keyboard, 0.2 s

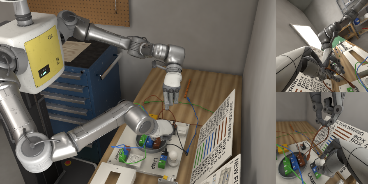R 64 792 843, -10 93 35, 96 -1 30, 14, tips 15 30 134, 16 72 135, 7 47 80, -11 43 71. L 98 676 879, -5 94 -34, 13 34 93, 0, tips 19 -46 124, 19 -58 124, 7 -48 67, -11 -46 60. Base. Camera 966, -2 56 83, 100 3 0

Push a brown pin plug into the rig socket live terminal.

R> w2 j1 z3 thumb -1 -4 0 index 0 4 0
